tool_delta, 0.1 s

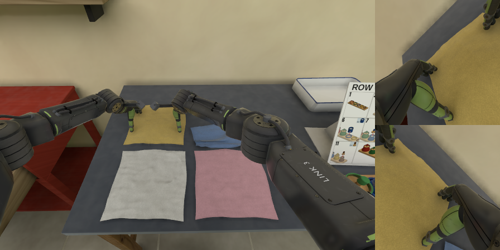R -41 560 565, 0 100 1, -13 -1 99, 96, tips 15 -12 123, 21 106 124, 4 106 126, -13 107 121, -28 104 102. L -240 561 568, 1 100 1, -9 1 -100, 96, tips 15 12 123, 21 -106 124, 4 -106 125, -13 -107 122, -28 -105 102. Base. Head 0 46. Camera 574, 0 72 69, 100 0 0

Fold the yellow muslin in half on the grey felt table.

R500500500500500500487t500512501i500483501m500489499r500487500l501491505 L500501502499500500484t500484501i500512501m500513500r500512500l500509505
